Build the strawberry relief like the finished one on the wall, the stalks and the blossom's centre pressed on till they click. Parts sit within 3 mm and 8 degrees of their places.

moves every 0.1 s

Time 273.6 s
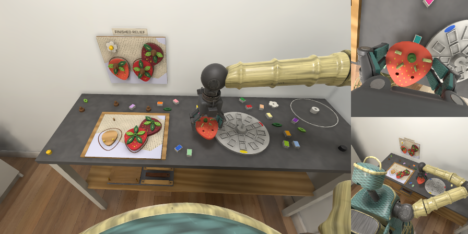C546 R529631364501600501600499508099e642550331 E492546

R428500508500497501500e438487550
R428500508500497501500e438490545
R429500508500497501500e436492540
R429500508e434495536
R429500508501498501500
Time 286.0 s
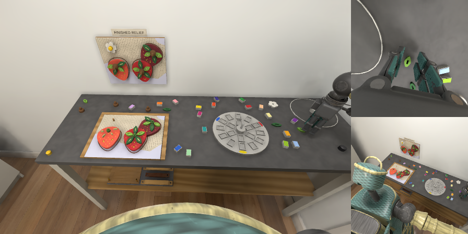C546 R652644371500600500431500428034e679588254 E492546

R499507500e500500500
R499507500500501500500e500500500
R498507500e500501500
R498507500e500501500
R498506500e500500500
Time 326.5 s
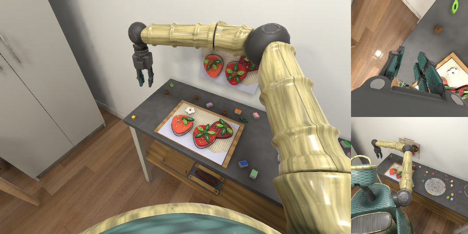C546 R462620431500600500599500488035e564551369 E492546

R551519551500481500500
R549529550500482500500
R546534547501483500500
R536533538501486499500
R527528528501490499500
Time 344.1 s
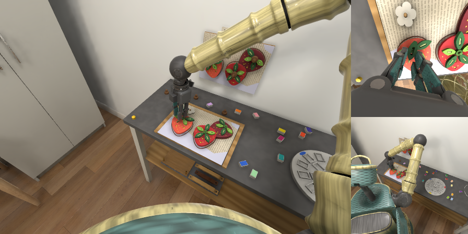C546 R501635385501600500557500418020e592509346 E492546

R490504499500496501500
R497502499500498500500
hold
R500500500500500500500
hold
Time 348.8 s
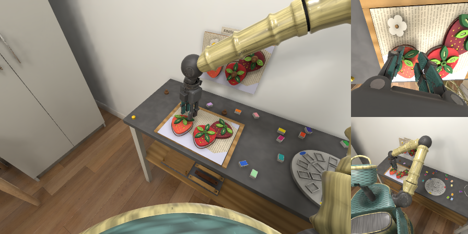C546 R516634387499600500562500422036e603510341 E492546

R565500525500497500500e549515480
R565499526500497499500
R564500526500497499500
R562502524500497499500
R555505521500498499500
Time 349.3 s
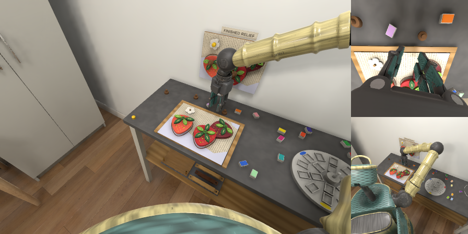C546 R551634401499600500567500425036e628519330 E492546

R543508517500498499500
R528508512
R514505506
R505502502
R501500501
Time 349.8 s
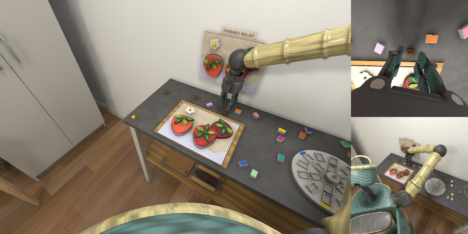C546 R562637405500600500568500427036e635524327 E492546

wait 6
R499499500
hold
hold
hold
R499506499500500500484
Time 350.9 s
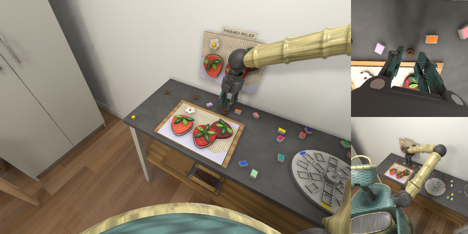C546 R562637405500600500568500426036e635524327 E492546

R499512498
R500517498
R500517498
R499514499
R499510500
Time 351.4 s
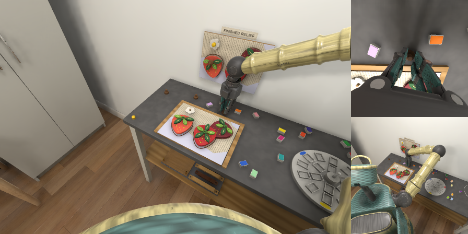C546 R562644404500600500568500426020e634527329 E492546

R500506500
R500503499
hold
hold
R499499500500500500480
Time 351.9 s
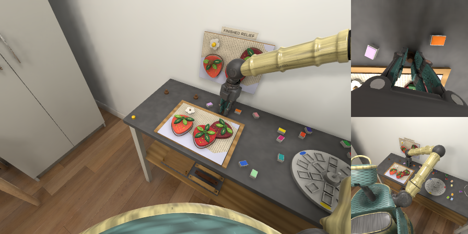C546 R562647404500600500568500426020e634528330 E492546

hold
hold
hold
hold
hold
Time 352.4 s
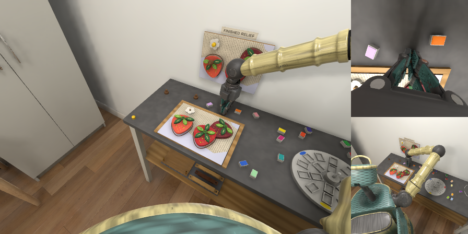C546 R562647405500600500568500426006e634528330 E492546

R500495500
R500488500
R499479499e501490493
R499473498e502487490
R498475494
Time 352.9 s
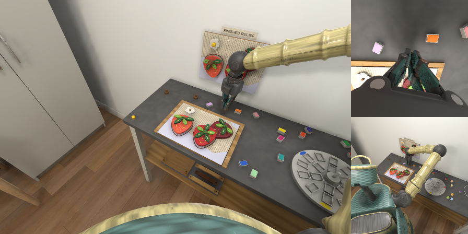C546 R562637404500600500568500426006e635524327 E492546

R497481487
R494490473
R492496462
R490499455
R490500455
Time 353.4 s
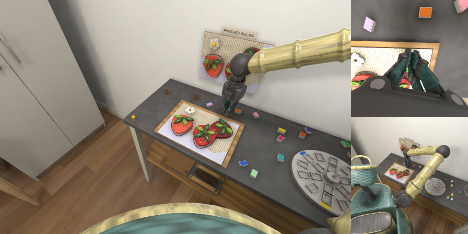C546 R559633389500600501568500426006e640520319 E492546

R492501462
R494501472
R496502483
R497501492
hold
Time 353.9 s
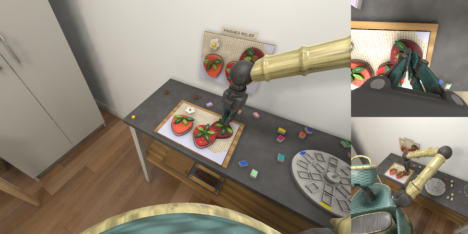C546 R556634375500600500568500426006e643519315 E492546

hold
R500500500
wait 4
R500502500
R501504500
R501504500
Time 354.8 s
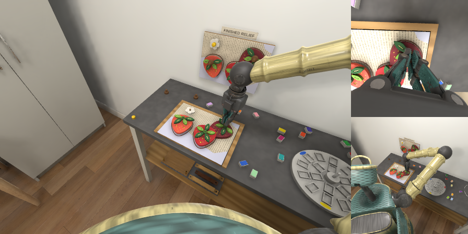C546 R556635375500600500568500426006e643520315 E492546

R500503499
R499503499
R499503500
R499504500
R500504500
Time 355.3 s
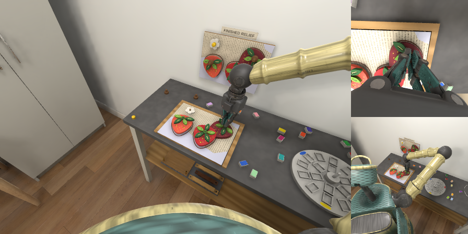C546 R556637375500600500568500426006e642520316 E492546

R500505500
R499506500
R499507500
R499509499
R499512499
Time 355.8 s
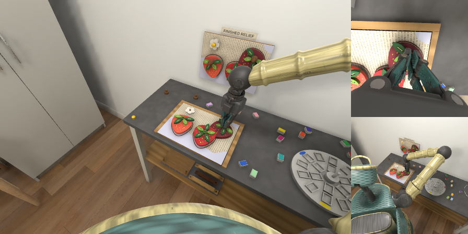C546 R556639376500600500568500426005e642521317 E492546

R500515499
hold
R499516500
hold
hold
hold
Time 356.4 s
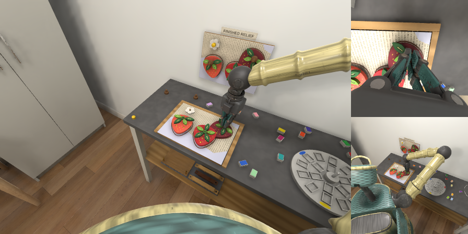C546 R556639376501600500568500426005e642521318 E492546

R499508500
R499502500
R500499499
R499497499
R499497500500499500500
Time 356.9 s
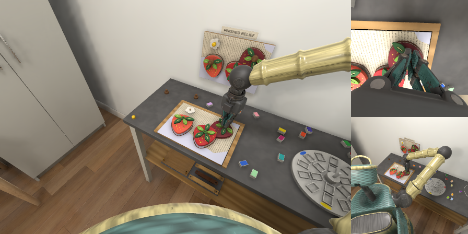C546 R556638375500600500568500427005e642521316 E492546

hold
hold
hold
hold
hold
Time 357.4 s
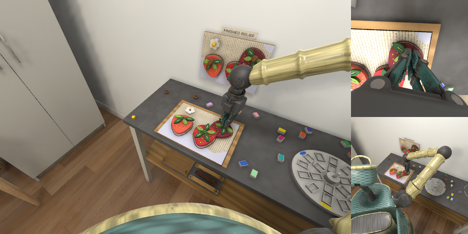C546 R556638375500600500568500427005e642521316 E492546

R499501499
R499502499500500500511
R499502500
hold
hold
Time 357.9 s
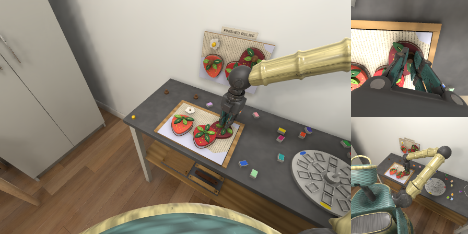C546 R556639375500600500568500427017e642521317 E492546

R500499499
R500495499
R500489500
R499483500
R498481501500500500519
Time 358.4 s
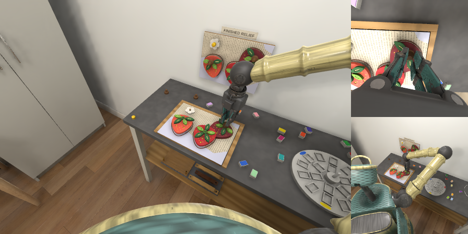C546 R556633375500600500568500427017e643520315 E492546

R494485506
R487492513
R473498526
R461500539
R454500546
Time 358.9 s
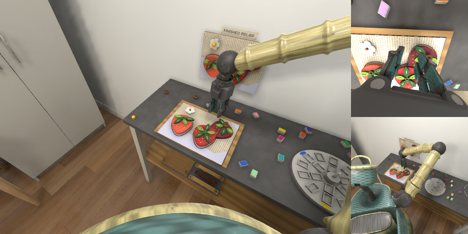C546 R545630386500600500568500427036e631516324 E492546

R451500549
R449499551
R448500552e445505539
R448500552e444508536
R449500551e445513533
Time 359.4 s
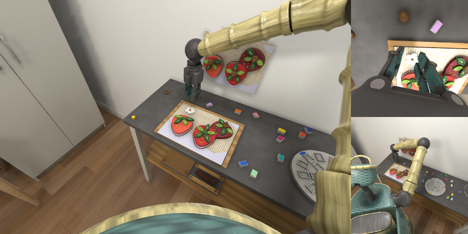C546 R515631417501600499568499427036e601518347 E492546

R450500551e446517530
R450500551e445520528
R450503550e444524526
R454508546e446527523
R463512538
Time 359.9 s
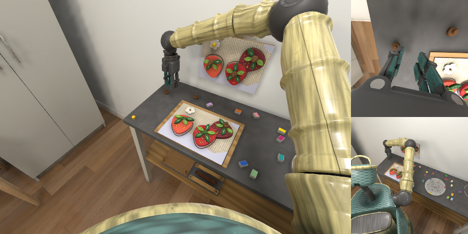C546 R489633443500600499568499427036e571530362 E492546

R473514529
R484511517
R492506508501501500500
R498501503
hold
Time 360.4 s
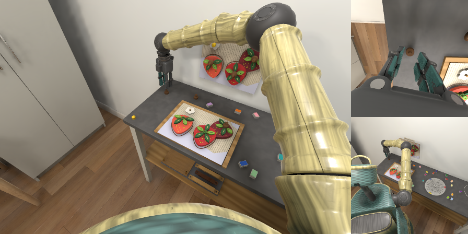C546 R483637449500600500568500426036e560538366 E492546

hold
hold
R500500500
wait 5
R501500500
hold
hold
hold
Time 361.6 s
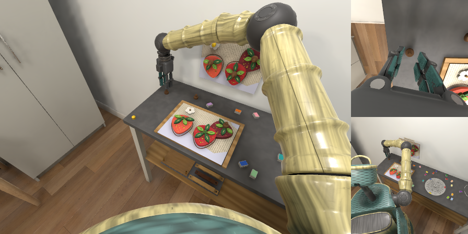C546 R483637449500600500568500426036e560538366 E492546

R500506499
R500512498
R500517499
R500517499
R500514499
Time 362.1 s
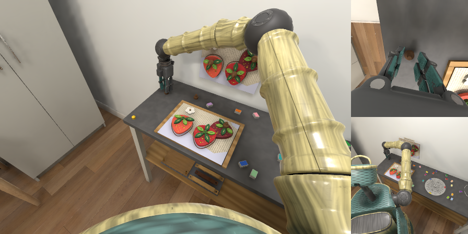C546 R483644449500600500568500426036e560541367 E492546

R501510500
R500506500
R500503500
hold
R500500499500500500464
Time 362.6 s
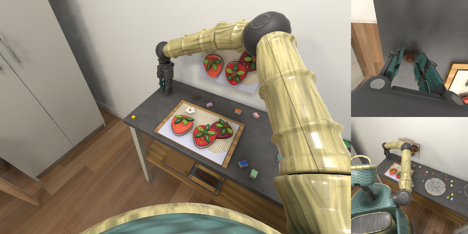C546 R484647449500600500568500426036e560543368 E492546

hold
hold
hold
hold
hold
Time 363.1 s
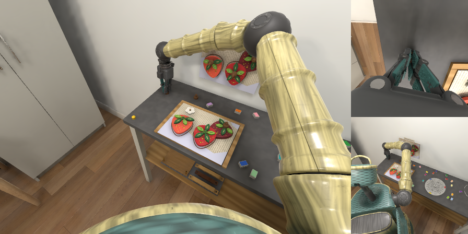C546 R484647449500600500568500427006e560543368 E492546

hold
hold
R500495500
R500488500
R500478500e501487496
R500471498e502482494
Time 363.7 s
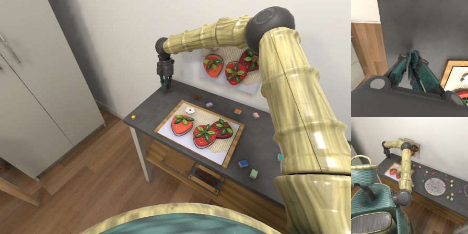C546 R484640449500600500568500426005e560540367 E492546

R502469492e508480493
R506473483e515477491
R512480469e526473487
R517489455e534471483
R521495445e538471481
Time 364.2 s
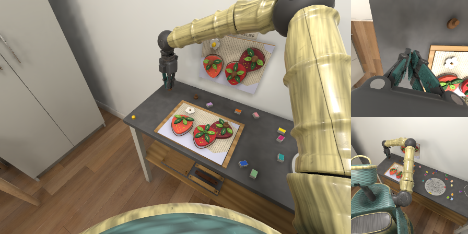C546 R490630433500600501568501427005e571526361 E492546

R522498440e539472479
R522500439499500500500e537475478
R523501439e535477477
R522500440e532480478
R520501444e528483479
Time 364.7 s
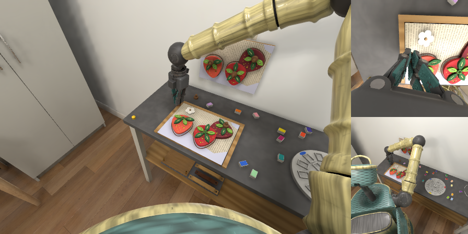C546 R502630400500600501568501426005e590513348 E492546

R517503455e521488484
R513504466e515492489
R507504480
R503503490
hold
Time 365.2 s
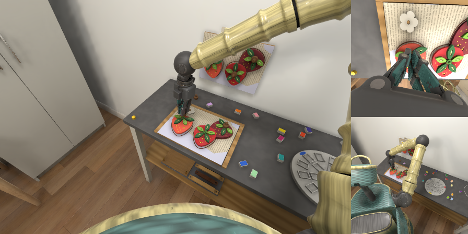C546 R507631387500600500568500426005e598509343 E492546

hold
R500500500
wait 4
R499502500
R499504499
R499505499
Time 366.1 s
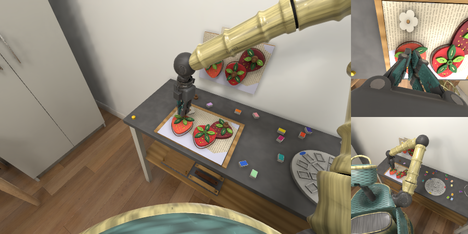C546 R506633387500600500568500426005e597509343 E492546

R499505500
R499505500
R500504500
R500504500
R500504500
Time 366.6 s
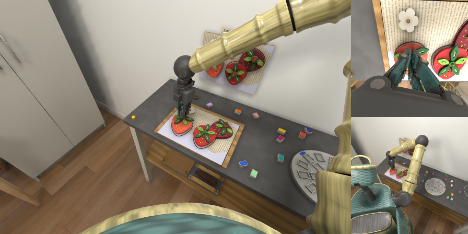C546 R506635387500600500568500426005e597510344 E492546

R499505500
R499506500
R500507500
R500510499
R500513499
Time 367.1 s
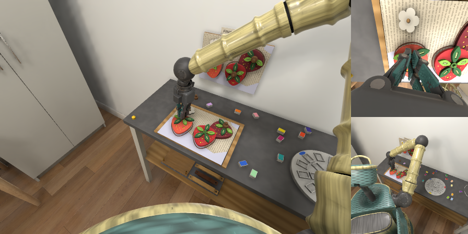C546 R506637388500600501568500426005e596511346 E492546

R500516499
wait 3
R500516499
hold
hold
R500509499
R500502499
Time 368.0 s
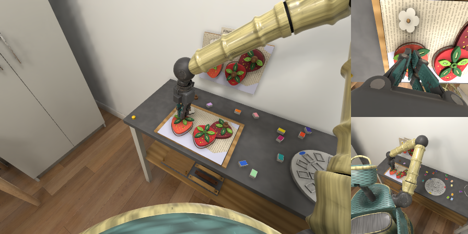C546 R506637388500600501568500426005e596511345 E492546

R500499499
R500497499
hold
hold
hold
hold
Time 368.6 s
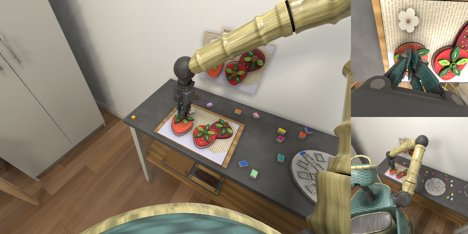C546 R506636387500600500568500426005e597511345 E492546

hold
R499501499
R499502499500500500511
R500502499
R500501500
hold
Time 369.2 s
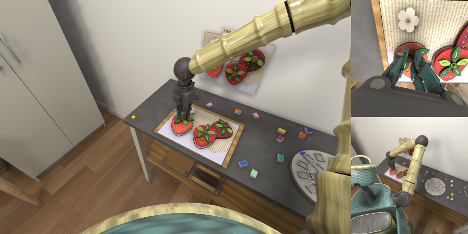C546 R506637387500600500568500426017e596511345 E492546

hold
R500495500
R500489499
R499484499
R498483500500500500521
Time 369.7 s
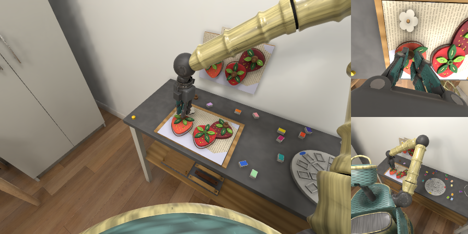C546 R506632387500600500568500426017e598509343 E492546

R492488502
R483495502e485496503
R467499504e470498510
R452499507e458500516
R442500508e450502518
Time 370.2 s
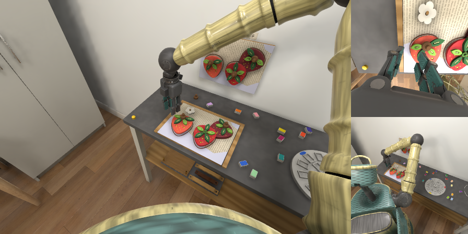C546 R490629389500600500568500426038e586508347 E492546

R437500509e446505518
R437501509e446508516
R437502509e446510514
R439509508e446515513
R443516508e448519512
